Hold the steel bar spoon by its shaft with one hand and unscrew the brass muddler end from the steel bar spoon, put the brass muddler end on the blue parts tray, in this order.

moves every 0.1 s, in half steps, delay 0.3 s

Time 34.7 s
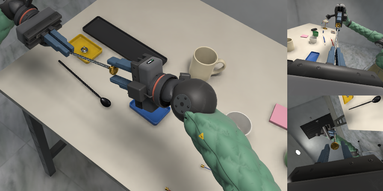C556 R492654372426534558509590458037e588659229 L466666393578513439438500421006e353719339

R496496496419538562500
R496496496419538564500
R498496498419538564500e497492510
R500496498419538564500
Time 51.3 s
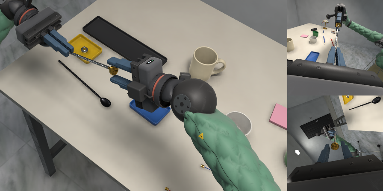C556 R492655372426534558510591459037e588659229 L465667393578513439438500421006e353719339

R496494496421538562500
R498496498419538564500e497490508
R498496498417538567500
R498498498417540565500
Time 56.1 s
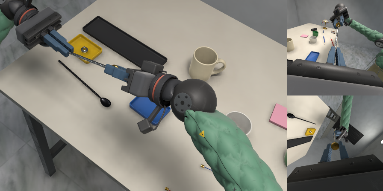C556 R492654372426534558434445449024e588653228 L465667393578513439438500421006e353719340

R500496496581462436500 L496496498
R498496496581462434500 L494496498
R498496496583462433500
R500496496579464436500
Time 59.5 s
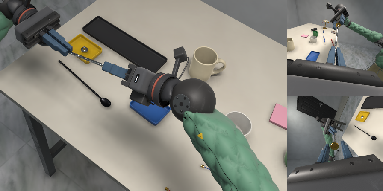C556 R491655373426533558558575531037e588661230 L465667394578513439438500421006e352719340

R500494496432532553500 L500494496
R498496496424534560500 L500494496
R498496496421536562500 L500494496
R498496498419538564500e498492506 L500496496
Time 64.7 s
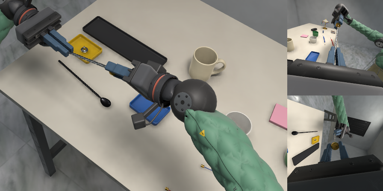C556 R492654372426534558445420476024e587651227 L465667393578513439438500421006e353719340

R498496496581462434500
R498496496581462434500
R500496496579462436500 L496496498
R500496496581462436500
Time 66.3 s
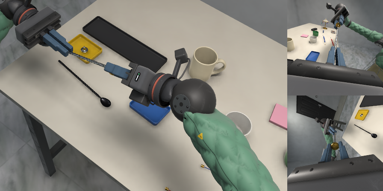C556 R492655372426534558557578526024e588660230 L465667394578513439438500421006e352719340

hold
R498496498500500500500
hold
R498496496
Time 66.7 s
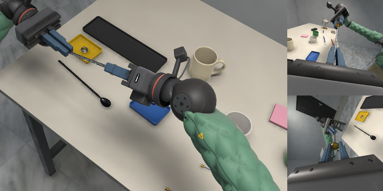C556 R492655372426534558559575530024e588660230 L465667394578513439438500421006e352719340

hold
R498496496500500500500
hold
R498496498
L496496498
hold
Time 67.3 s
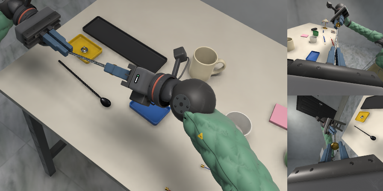C556 R492655373426534558559575531024e588660230 L465667394578513439439500421006e352719340

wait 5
R498496498500500500513
hold
hold
R498496496
R498496496494504504500
R498496496471514520500
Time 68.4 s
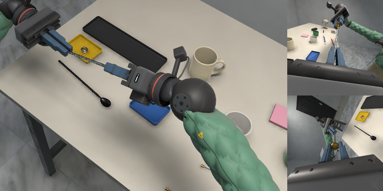C556 R491655373426534558558575531029e588660230 L465667394578513439439500421006e352719340

R500494494451524538500 L500494496
R500494494439528547500
R498494496430532555500 L502494494
R496496498422536560500
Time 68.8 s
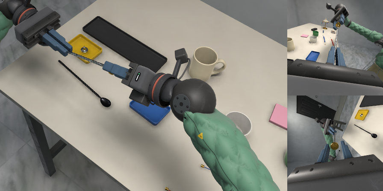C556 R492655373426534558554581521037e588660230 L465667394578513439438500421006e352719340

R498498498421538562500e498494506
R498496496421538564500
R498496496419538564500
R498494496421536564500
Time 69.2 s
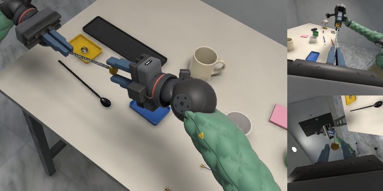C556 R492655372426535558516592465037e588658229 L465666393578513439438500421006e353719340

R498496498417538565500
R498496498417538565500
R496496496421538562500e497488508
R498496496419540564500
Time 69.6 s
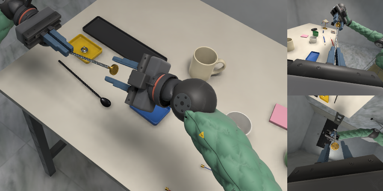C556 R492655372426534558463551423037e588656228 L465666393578513439438500421006e353719340

R498496498421538562500
R498496496421536562500
R498496496419538564500
R498496498421538562500e494480506
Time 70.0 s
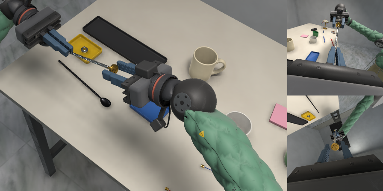C556 R492655372426534558433475430037e588653228 L465666393578513439438500421006e353719340

R498496498419538562500
R498496496419538564500
R496494496421538564500
R496496496419538562500e490462505
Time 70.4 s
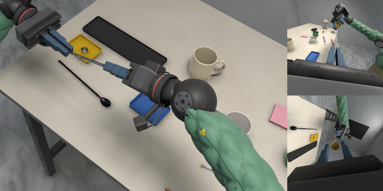C556 R492655372426534558444421475037e587648227 L465666393578513439438500421006e352719340

R498496496421536562500
R498496496419538564500
R498498498419538562500
R498496498419538562500
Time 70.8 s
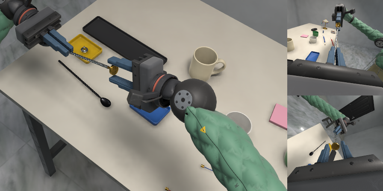C556 R492655372426534558490409540037e585641225 L465666393578513439438500421006e353719340

R498496496421538562500
R498496496421536562500e479448510
R498496496419538564500
R498496498432532553500
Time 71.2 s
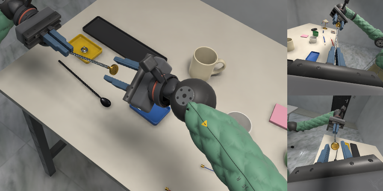C556 R492655372426534558548465581037e582629223 L465666393578513439438500421006e353719340

R498496498462518529500
hold
hold
R498496496
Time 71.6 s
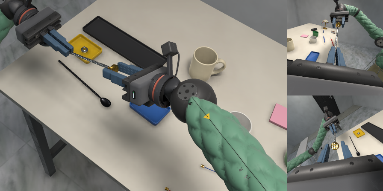C556 R492655372427534558568535564037e576616222 L465666393578513439438500421006e353719340

hold
R496496496500500500463
hold
hold
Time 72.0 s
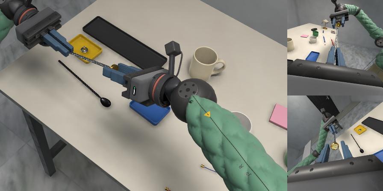C556 R492655372427535558568541561037e576615222 L465667393578513439438500421006e353719340

hold
R498496496513494491500
R498496496543478465500
R498496496570466445500
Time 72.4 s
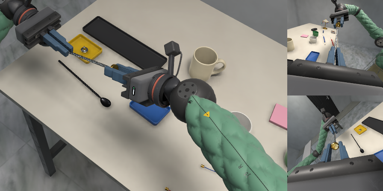C556 R492655372427535558568542561024e576615222 L465666393578513439438500421006e353719340

R498496496581462436500e532580520
R498496496581462438500
R498496496581460436500
R498496496579460436500
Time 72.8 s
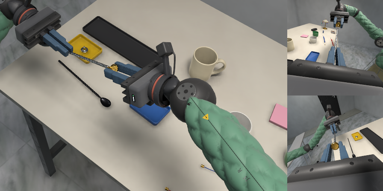C556 R492655372427535558564505577024e579621223 L465666393578512439438500421006e353719340

R496496496579462436500
R496496496579462438500
R498496496579460436500
R498498496579462436500
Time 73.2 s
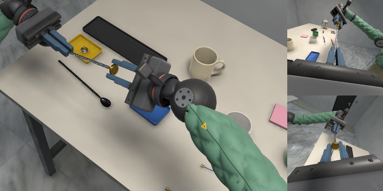C556 R492654372427534559532441574024e584636224 L465666393578512439438500421006e353719340

R498498496581462434500
R498498496581462436500
R498498496581462436500e503530518 L496496498
R498498496581462434500
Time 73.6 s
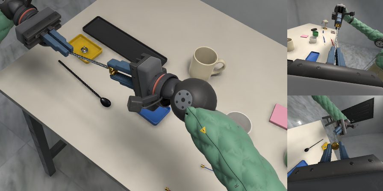C556 R492654372426534558472406519024e586645226 L465667393578512439438500421006e353719340

R498496496581462434500 L496496500
R498496496581462434500
R498496496579464436500
R498496496581462436500
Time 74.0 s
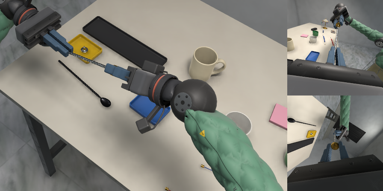C556 R492655372426534558436438454024e587652227 L465667393578513439438500421006e352719340

R498496496581462436500
R498496496579462436500e501516512 L494496500
R498496496581462436500
R500498498581462436500
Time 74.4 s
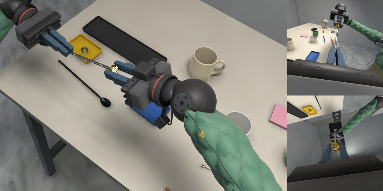C556 R492654372426534558442511420024e588654228 L465667393578513439438500421006e352719340

R500496496581462434500
R498496496581462434500
R498496496579462436500 L494496500
R500496496579462436500 L494498500
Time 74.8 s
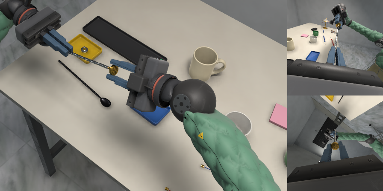C556 R492655372426534558485576437024e588657229 L465667394578513439439500421006e352719340

R500496496579462436500
R500496496570468443500e499508512
R500494496536484469500 L492496501
R500494496509496491500
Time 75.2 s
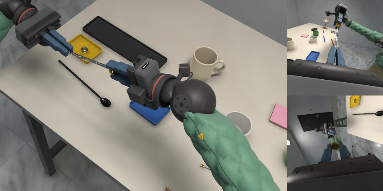C556 R492655372426534558538592495024e588659229 L465667394578513439439500421006e352719340

hold
hold
R498496498500500500500
hold
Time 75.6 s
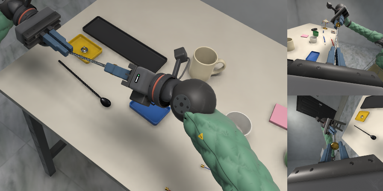C556 R492655372426534558558575530024e588660230 L465667394578512439439500421006e352719340

hold
hold
R498496496500500500500
hold
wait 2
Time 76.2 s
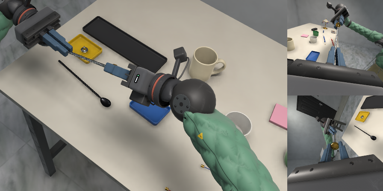C556 R491655373426534558558575531024e588660230 L465667394578513439439500421006e352719340

R498496498500500500513
hold
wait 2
R498496496494502502500
R498494496473512518500 L500496496
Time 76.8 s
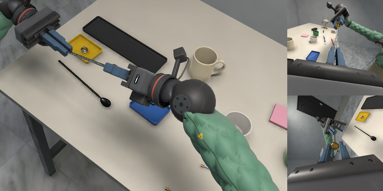C556 R492655373426533558558575532036e588660230 L464667394578513439439500421006e352719340

R498494496453522536500
R498494496439528547500 L500494496
R500494496430534555500 L500494496
R498494496421538562500 L502494496
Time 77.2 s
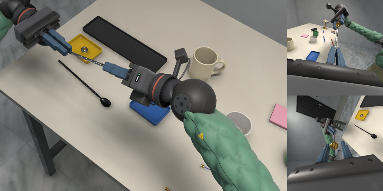C556 R492655373426534558555580523037e588660230 L464667394578513439438500421006e352719340

R498496496417538565500e498492506 L500496496
R498496498421536562500
R498498498419538564500
R496496496419538564500
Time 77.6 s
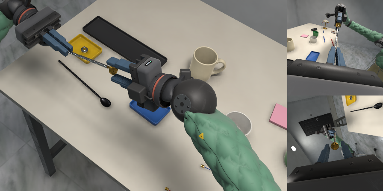C556 R492654372426534558516593466037e588658229 L465667394578513439438500421006e352719340

R498496496419538564500
R498494498419538564500e498492506
R498496498419538564500
R498498498419538562500
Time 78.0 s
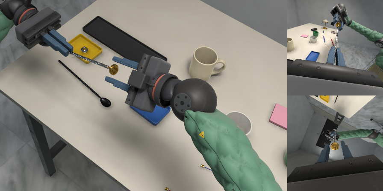C556 R492655372426534558464552423037e588655228 L465667394578513439438500421006e352719340

R498494496421538562500
R496494496419540564500
R496496496417538565500
R498496496419538564500e494478506
